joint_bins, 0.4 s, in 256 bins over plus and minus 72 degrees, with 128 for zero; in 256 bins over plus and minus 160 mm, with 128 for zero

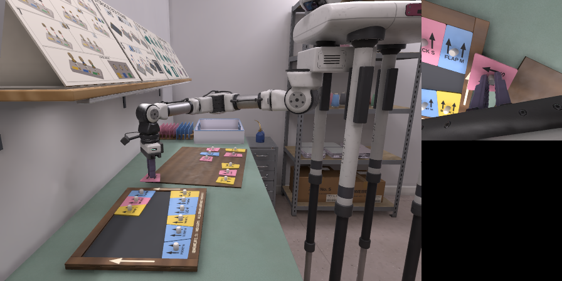R joints 34 85 -90 88 85 -89 25, 798 96 61, 0 0 -100, 48 -87 0, 12. Torso joints 643. Base. Camera 553 1024 410, 3 -97 -23, -100 -3 -1

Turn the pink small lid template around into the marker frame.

128 128 128 128 128 128 128 0 128 128 151 128
